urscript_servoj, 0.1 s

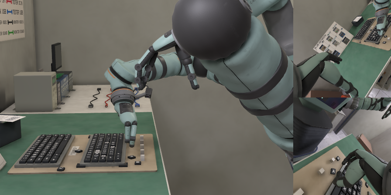R joints 108 75 -82 100 158 -81 -45, 521 -163 858, 0 0 -100, -31 95 0, 14, tips 14 21 90, 14 58 92, 5 36 62. L joints 147 78 -66 132 150 -122 132, 385 129 1064, 0 0 -100, -100 0 0, 81, tips 13 10 103, 18 -89 104, 3 -90 105. Torso joints 90. Base. Camera 274 975 1183, 17 -97 -17, -98 -17 -1
servoj([1.8891, 1.3166, -1.4241, 1.7492, 2.7629, -1.4086, -0.7859]) # right
rq_move(211) # right
set_thumb([0.014, 0.021, 0.090]) # right
set_index([0.014, 0.058, 0.092]) # right
set_middle([0.005, 0.036, 0.062]) # right
servoj([2.5737, 1.3527, -1.1440, 2.3091, 2.6246, -2.1361, 2.2987]) # left
rq_move(0) # left
set_thumb([0.013, 0.010, 0.103]) # left
set_index([0.018, -0.089, 0.104]) # left
set_middle([0.003, -0.090, 0.105]) # left
set_torso([0.090])
set_base([0.000, 0.000, 0.0000])

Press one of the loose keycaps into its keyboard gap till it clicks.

servoj([1.9118, 1.3100, -1.4683, 1.7447, 2.7727, -1.3934, -0.8174]) # right
rq_move(212) # right
servoj([2.5766, 1.3529, -1.1439, 2.3077, 2.6274, -2.1375, 2.2988]) # left
set_base([0.000, 0.000, 0.0003])
